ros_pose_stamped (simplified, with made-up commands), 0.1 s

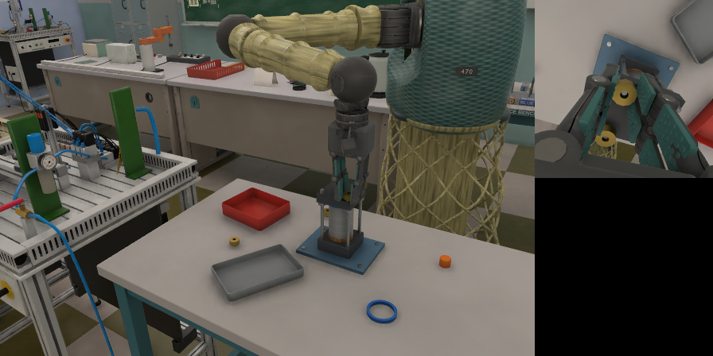R 754 -307 179, 0 0 -100, -32 -95 0, 22. Base. Camera 1600 -281 607, -88 -21 -43, -21 98 -5
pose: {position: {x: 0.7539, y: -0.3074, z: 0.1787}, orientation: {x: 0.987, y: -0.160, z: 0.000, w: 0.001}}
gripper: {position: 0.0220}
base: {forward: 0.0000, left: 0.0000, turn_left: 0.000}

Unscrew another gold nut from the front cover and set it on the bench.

pose: {position: {x: 0.7547, y: -0.3072, z: 0.1802}, orientation: {x: 0.996, y: 0.086, z: -0.003, w: 0.000}}
gripper: {position: 0.0099}
base: {forward: -0.0001, left: 0.0000, turn_left: 0.000}
